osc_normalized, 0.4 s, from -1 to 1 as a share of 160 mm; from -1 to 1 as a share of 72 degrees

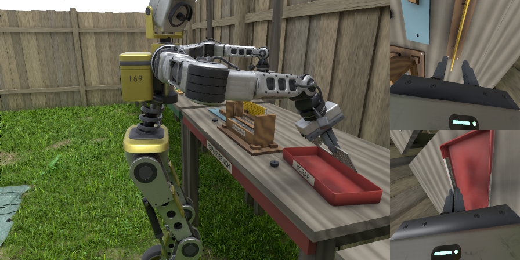R 495 -403 113, 57 0 -82, -82 1 -57, 2. L 529 310 130, 0 0 -100, 99 17 0, 35. Base. Camera 16 -1108 404, 11 95 -30, 99 -12 0

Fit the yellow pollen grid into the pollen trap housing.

[0.001, -0.001, -0.119, 0.000, 0.000, 0.000, 1.00, 0.005, -0.004, -0.119, 0.000, 0.000, 0.000, 0.36, 0.000, 0.000, 0.000]
